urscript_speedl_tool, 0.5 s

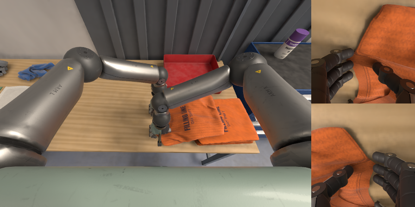R 22 700 248, -1 100 7, -100 0 -2, 33, tips 0 -26 145, 23 24 146, 0 25 146, -23 24 147. L 17 701 381, 1 100 -5, 100 -1 2, 32, tips 0 25 145, 23 -24 147, 0 -24 147, -23 -24 146. Base. Head 0 57. Camera 1521, 0 84 54, 100 0 0

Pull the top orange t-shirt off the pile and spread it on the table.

speedl(in_tool([0.001, 0.000, 0.007, 0.00, 0.00, 0.00]), a=5) # right
rq_move(188) # right
set_thumb([0.000, 0.000, 0.000]) # right
set_index([0.000, 0.000, 0.000]) # right
set_middle([0.000, 0.000, 0.000]) # right
set_ring([0.000, 0.000, 0.000]) # right
speedl(in_tool([0.001, 0.000, 0.006, 0.00, 0.00, 0.00]), a=5) # left
rq_move(188) # left
set_thumb([0.000, 0.000, 0.000]) # left
set_index([0.000, 0.000, 0.000]) # left
set_middle([0.000, 0.000, 0.000]) # left
set_ring([0.000, 0.000, 0.000]) # left
set_base([0.000, 0.000, 0.000])
set_head([0.00, 0.00])
